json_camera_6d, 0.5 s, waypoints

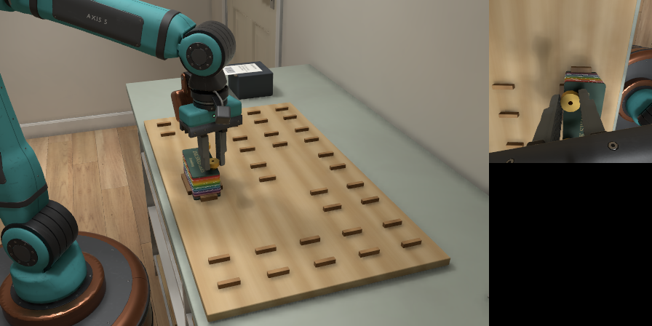R -62 -4 978, 1 87 49, -85 26 -46, 23. Camera 565, 0 -87 -49
{"arm": {"position": [-0.062, -0.004, 0.978], "rotation": [0.526, 0.409, -0.745, -0.850, 0.263, -0.456], "gripper": 0.023}}

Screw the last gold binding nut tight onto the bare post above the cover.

{"arm": {"position": [-0.062, -0.004, 0.978], "rotation": [-0.570, 0.401, -0.717, -0.822, -0.276, 0.498], "gripper": 0.011}}
